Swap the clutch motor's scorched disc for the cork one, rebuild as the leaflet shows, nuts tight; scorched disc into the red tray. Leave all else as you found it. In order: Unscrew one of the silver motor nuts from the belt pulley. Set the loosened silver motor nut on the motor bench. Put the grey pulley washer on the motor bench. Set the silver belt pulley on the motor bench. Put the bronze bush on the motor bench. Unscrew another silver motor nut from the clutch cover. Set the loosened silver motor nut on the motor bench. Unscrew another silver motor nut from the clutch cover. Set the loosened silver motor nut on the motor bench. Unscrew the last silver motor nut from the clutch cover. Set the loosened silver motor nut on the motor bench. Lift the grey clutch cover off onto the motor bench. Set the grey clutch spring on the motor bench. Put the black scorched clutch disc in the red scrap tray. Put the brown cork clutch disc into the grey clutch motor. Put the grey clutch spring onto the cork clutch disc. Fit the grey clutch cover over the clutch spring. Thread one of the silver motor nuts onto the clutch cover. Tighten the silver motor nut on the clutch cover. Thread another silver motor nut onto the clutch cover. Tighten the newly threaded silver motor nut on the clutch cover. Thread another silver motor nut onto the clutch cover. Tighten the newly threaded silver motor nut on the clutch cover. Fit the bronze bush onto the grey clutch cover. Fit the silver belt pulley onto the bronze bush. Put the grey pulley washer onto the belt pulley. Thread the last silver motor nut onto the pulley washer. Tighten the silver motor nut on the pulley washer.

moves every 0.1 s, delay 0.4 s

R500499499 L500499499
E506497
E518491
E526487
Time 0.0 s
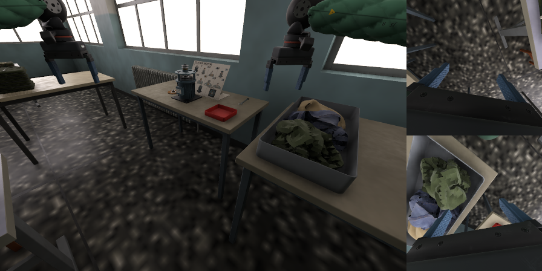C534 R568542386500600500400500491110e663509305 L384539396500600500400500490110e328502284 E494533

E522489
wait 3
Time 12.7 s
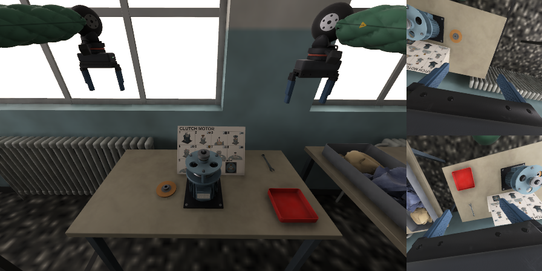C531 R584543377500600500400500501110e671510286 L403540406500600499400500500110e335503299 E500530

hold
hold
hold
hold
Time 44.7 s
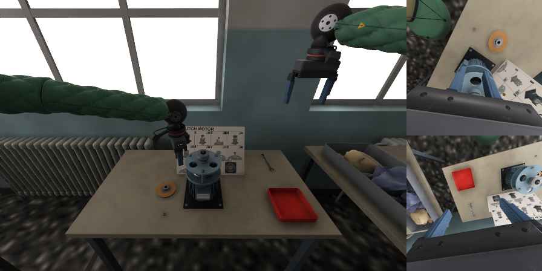C531 R584544377500600500400500501110e670510287 L473606376500600500465500594038e357522334 E500530

L517516512501502500500
L504522503
L498516499
L498506499501500499462
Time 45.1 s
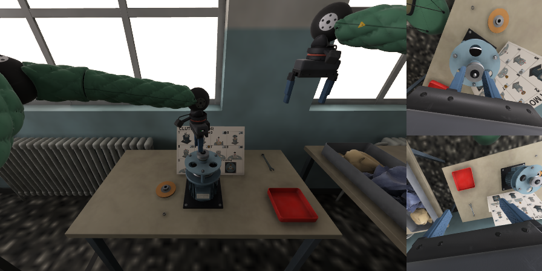C531 R583544377500600500400500501110e669510286 L494600390500600499468501595038e376518345 E500530

hold
L500499499500500500500
L500499499
hold
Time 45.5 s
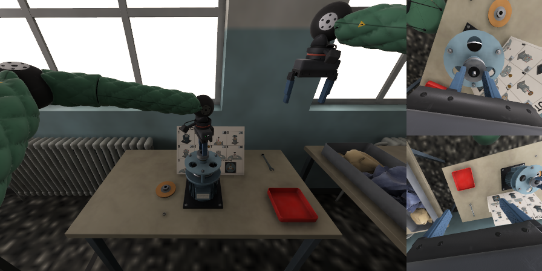C531 R583544377500600500400500501110e669509286 L497607392500600500470500595038e382523349 E500530

hold
hold
L499487499
L497475499e502491498
L489471498500498500500e495489494
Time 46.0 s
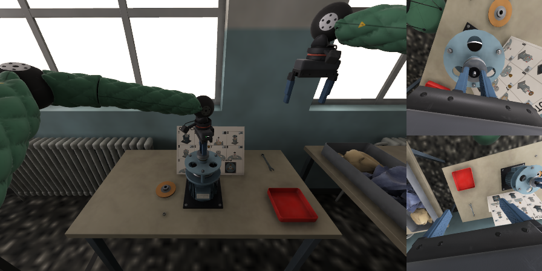C531 R583544377500600500400500501110e669510286 L497608393500600500470500595025e382523349 E500530

L479476497500497500500e486494491
L470489496500496500500e479501490
L464498496500496500500e476505489
L463505496500496500500e474508488
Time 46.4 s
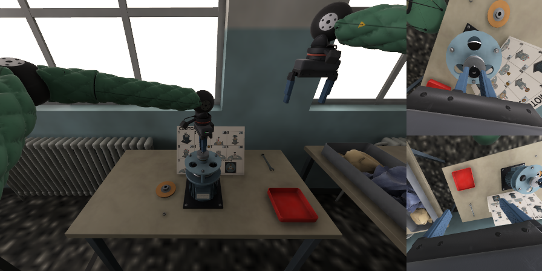C531 R583544377500600500400500501110e669510286 L497601392500600500469500595025e381520348 E500530

L464507495500496500500e476509488
L464507496500496500500e477509488
L464507495500496500500e476510487
L464509495500496500500e477511487
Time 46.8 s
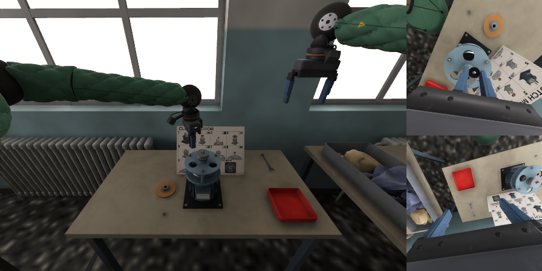C531 R583544377500600500400500501110e669509287 L483598392500600500464500593025e371518342 E500530

L464510495500496500500e479511487
L465510496500496500500e480512487
L465512496500496500500e479513486
L465515496500496500500e481514487
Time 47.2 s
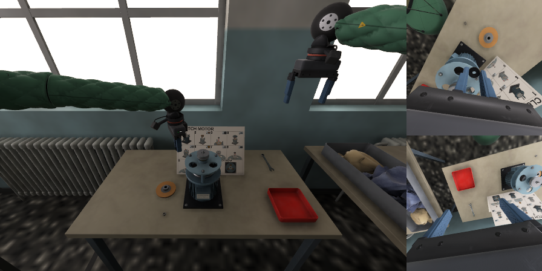C531 R584544377500600500400500501110e669510286 L468602390500600500458500591025e358521335 E500530

L467515496500496501500e483513488
L468517496500496501500e485513489
L469519496500496500500e486513489
L471521497500496500500
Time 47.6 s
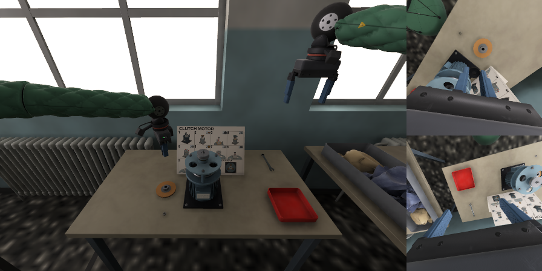C531 R584544377500600500400500501110e670510286 L455607389501600500453500588025e347525327 E500530

L472524496500496500500
L475525496500496500500
L476526497500496500500
L479528497500496500500e495513497
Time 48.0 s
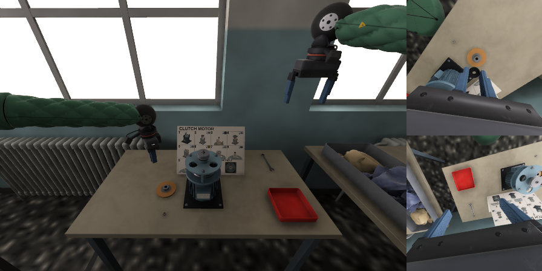C531 R584543377500600500400500501110e670510286 L439616388500600500447500585025e338530320 E500530

L482531497500496500500
L484532498501496500500
L487533498501496500500
L490533498500496500500e502514506
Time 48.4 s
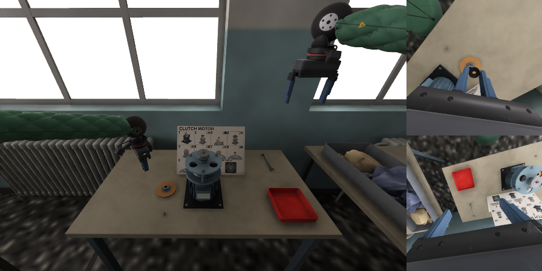C531 R584543377500600500400500501110e670510287 L429628387500600500442500582025e332537314 E500530

L492533498500496500500e504514508
L494534499500496500500e506515510
L497536498500496500500e508516512
L499535499501496500500e509517513
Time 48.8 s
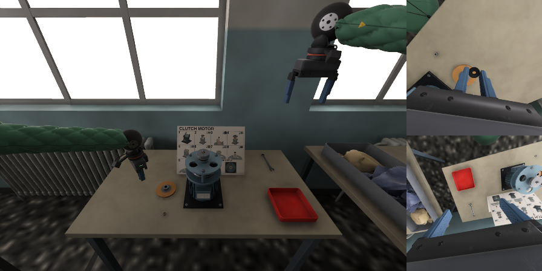C531 R584543377500600500400500501110e670510287 L422643386500600500437500578025e329543312 E500530

L499535499501496500500e508518512
L499532499e510518513
L499531499500499500500e510517513
L500521499e509513511
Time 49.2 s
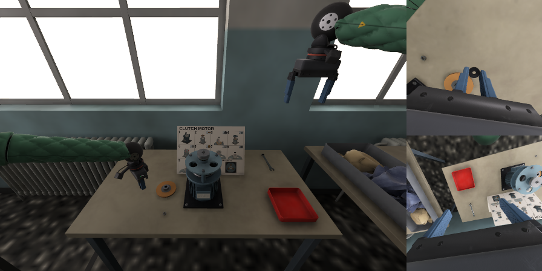C531 R584543377500600500400500501110e670510287 L420659386500600499432500574025e330548314 E500530

L501511499e506507508
L500505499
hold
L499500498
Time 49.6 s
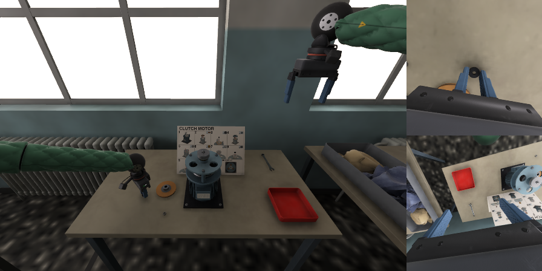C531 R584543377500600500400500501110e670510286 L420674386500600499430500572025e333556318 E500530

hold
L500499499500500500513
hold
hold
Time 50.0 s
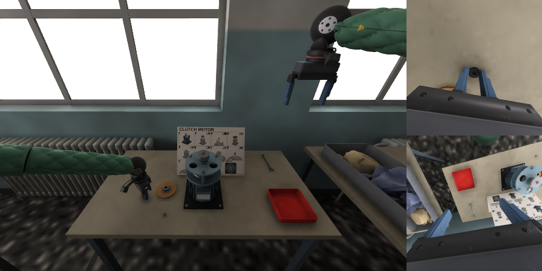C531 R584545377500600500400500501110e670510287 L420677386500600500430500572025e333558319 E500530

L499499499
L499497499
L500486499
L500472499
L500456499500501500500e495483494
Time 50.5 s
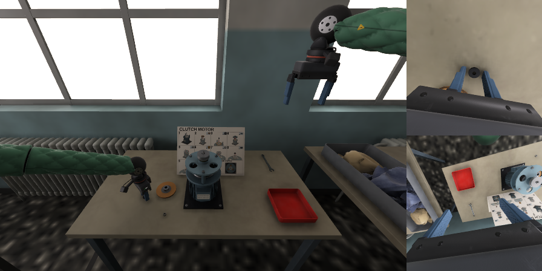C531 R584545377500600500400500501110e670510287 L420677386500600500430500572038e333558319 E500530

L501445499500502500534e495477493
L504440499500503500500e497476494
L508441499500503500500e500479497
L515440501500504500500e507477504
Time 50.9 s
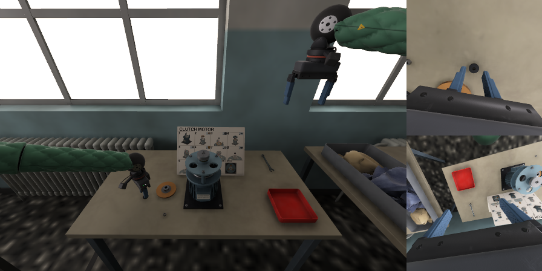C531 R584545377500600500400500501110e670510286 L420669386500600500430500572038e332556317 E500530

L522442502499504500500
L529447502499503500500
L535450503500503500500e521478521
L542456503500504500500e528478527
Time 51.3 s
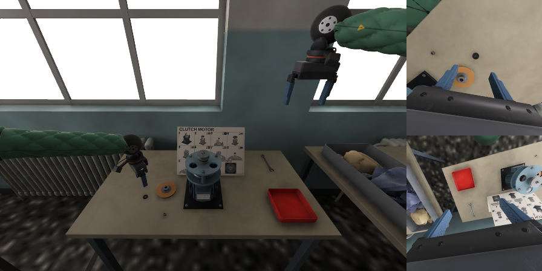C531 R584545377500600500400500501110e670511287 L423643386501600501433500575072e329546312 E500530

L547460503500504500500e532480530
L551466503500504500500e537483533
L553471504500503500500e540484534
L554478504500503500500e543488534
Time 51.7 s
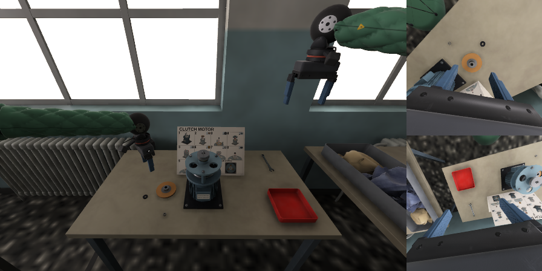C531 R584544377500600500400500501110e670510287 L434623387500600500437500578072e334535316 E500530

L557479504500504500500e546489534
L558482504500504500500e548491533
L558485504500503499500e549493531
L555491504500503499500e549497529
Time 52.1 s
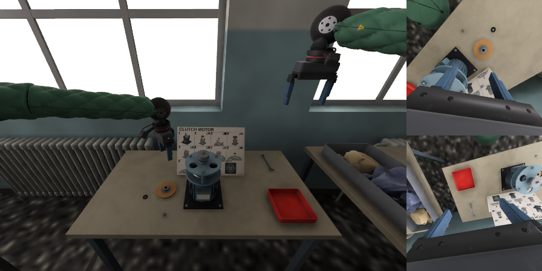C531 R584545377500600500400500501110e670510287 L459607389500600500442500581072e348526328 E500530

L549497503501504500500e546502526
L534511501501504500500e534510521
L515525500500502499500e520517515
L504529500500501499500
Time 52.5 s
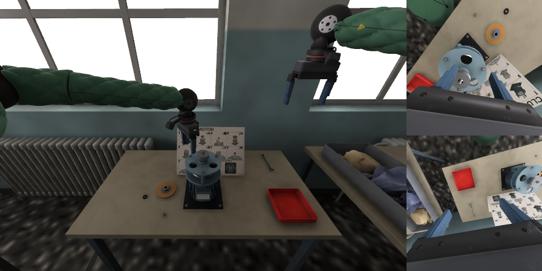C531 R584545377500600500400500501110e669510286 L484600391500600499446500584072e368520341 E500530

L499525499
L498514499
L499505499500500500460
L500500498500500500460
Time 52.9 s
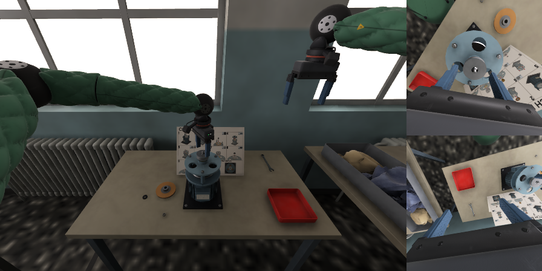C531 R583545377500600500400500501110e669510286 L497608392500600500450500587072e381522349 E500530

L500499498500500500460
L499499499500500500490
L499499499500500499490
L499499499501500499490
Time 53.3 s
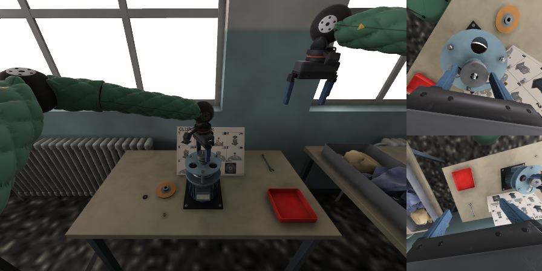C531 R583545377500600500400500501110e669510286 L497614392500600500450500587062e382526350 E500530

hold
hold
hold
hold
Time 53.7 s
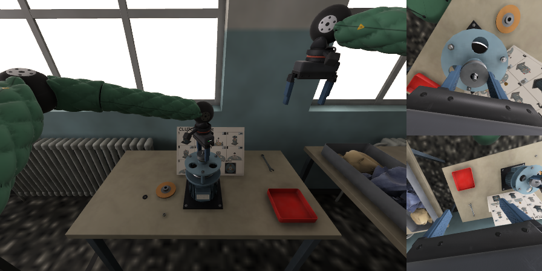C531 R583545377500600500400500501110e669510286 L497614392500600500450501587057e382526350 E500530

L498487499500500500500
L498474499e504491499
L498466498e503486497
L494464497500499500500e498487495
L479473494500497500500e486493491
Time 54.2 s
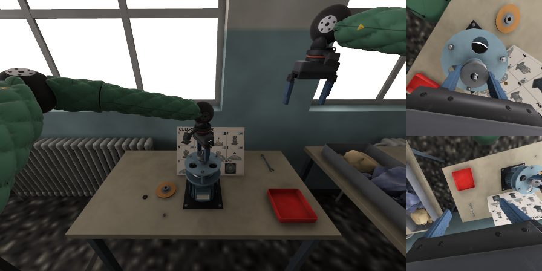C531 R583545377500600500400500501110e669510286 L497613392500600500450500587057e382526350 E500530

L462486492500496500500e472499485
L449498489500496500500e461506480
L443506487500496500500e457511477
L441510487500496500500e457513475
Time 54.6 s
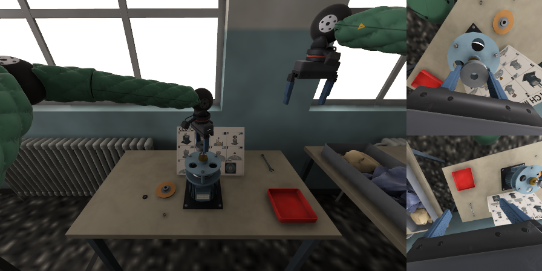C531 R583545377500600500400500501110e669510286 L495599392500600500449500586057e380520347 E500530

L442511487499496500500e459513473
L442514486499496501500e461515472
L443517487500496501500e461518470
L443520487500496500500e462520468
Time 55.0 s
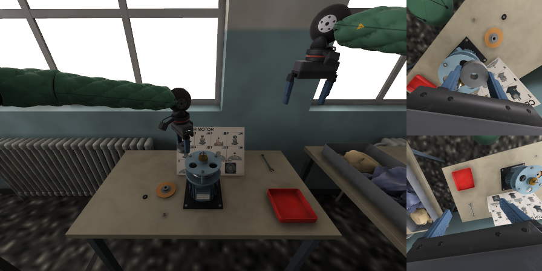C531 R583545377500600500400500501110e669510287 L473600388501600501444500583057e362520337 E500530

L444522487500496500500e465520468
L446525488500496500500e469521469
L449530488500496500500e473522471
L452535489500496501500e477523474
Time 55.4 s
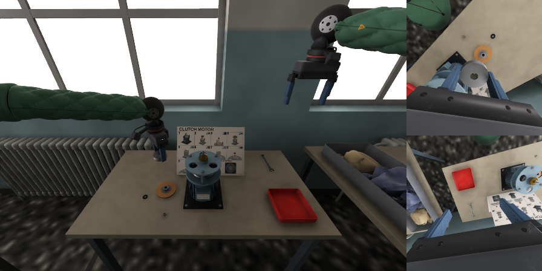C531 R584545377500600500400500501110e670510286 L448607382500600500439500579057e342526323 E500530

L455539490500496501500e481523477
L461545491500496500500e485522482
L468547492500496500500
L476552493500496500500
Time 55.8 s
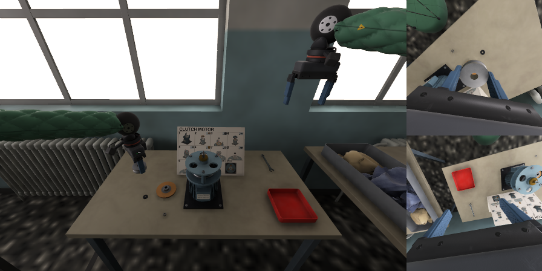C531 R584545377500600500400500501110e670510287 L425620378501600500434500575057e327535307 E500530

L482557495500496500500e500523504
L490558497501496500500e506518513
L496556498501496500500
L499547498
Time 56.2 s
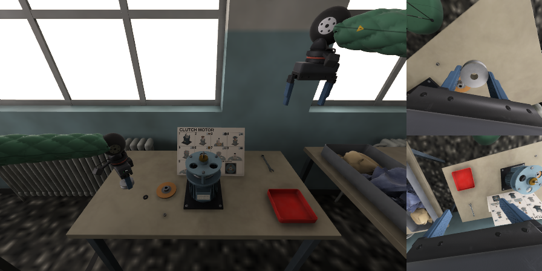C531 R584545378500600500400500501110e670510287 L409642375500600499430501571057e319545296 E500530

L500536499
Re496500506 L501522499e506519510
L501512499e504517506
L500503499e503511504
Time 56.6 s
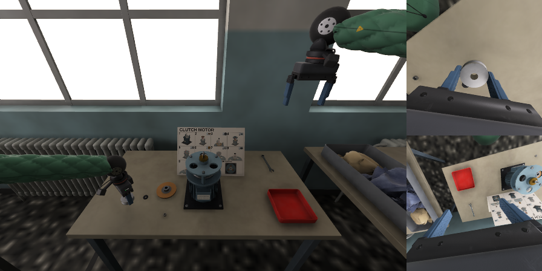C531 R584545378500600500400500501110e670510287 L405668373501600500426501567057e319554298 E500530

Le504503506
hold
hold
L501500499500499500515
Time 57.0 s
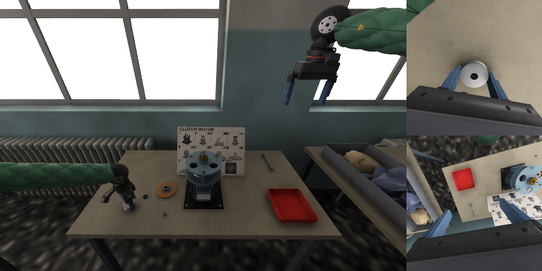C531 R584545377500600500400500501110e670510287 L405676373500600500426500567057e320561300 E500530

hold
hold
hold
L500496499
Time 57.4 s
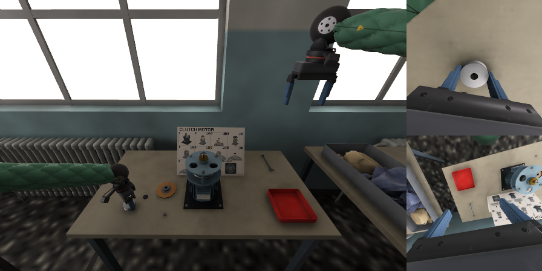C531 R584545378500600500400500501110e670510287 L405677374500600500426500567057e320561301 E500530

L500484499
L500470499500501500500
L501455499500503500500
L502443500500504501482e496482493
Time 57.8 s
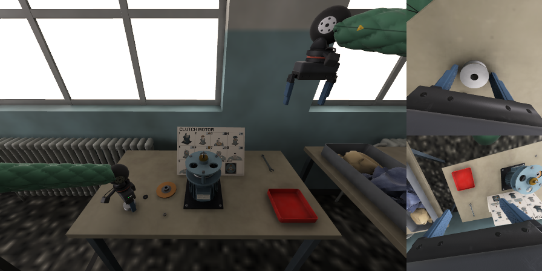C531 R584545378500600500400500501110e670510287 L405677374500600500425501566072e320561301 E500530

L506437501500506501500e499479497
L513440501500507500500e503480503
L521440504500508500500e508480511
L529443506500508500500e513480520
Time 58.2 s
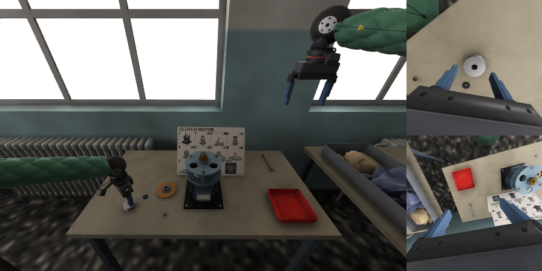C531 R584545377500600500400500501110e670510287 L405662373500600500427500569072e318558297 E500530

L536450507499507500500e518480528
L543453508499507500500e523478534
L547460509500507500500e528480538
L550465510500508500500e531482540
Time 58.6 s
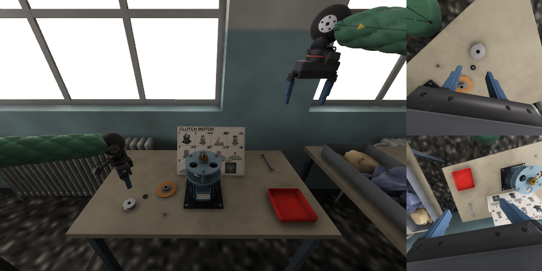C531 R584544378500600500400500501110e670510287 L412635375500600501435500576054e318548296 E500530

L554469510500508500500e538482544
L556473511500507500500e541483544
L556477511500507500500e542486542
L557480511500508499500e547487542
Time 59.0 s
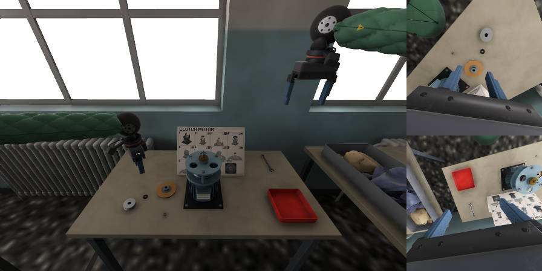C531 R584545378500600500400500501110e670510287 L431617379500600500444500583054e326539307 E500530

L559483511500508499500e549491541
L558485511500507500500e549493538
L559487511501507500500e553494537
L557489511501507499500e553496533
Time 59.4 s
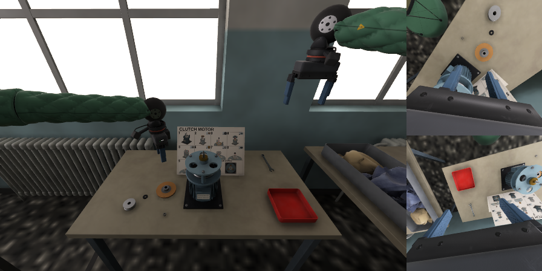C531 R584545377500600500400500501110e670510287 L456606384500600500454500589054e343531324 E500530

L550498510500507499500e549502529
L543507508500507499500e542508525
L525520504501506499500
L508530501501504500500
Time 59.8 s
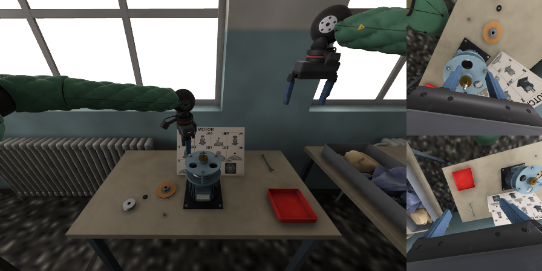C531 R584545377500600500400500501110e670510286 L482600389499600500464500593054e364525340 E500530

L499532499500502500500
L498526499
L499516499e505511505
L500506499501500499460
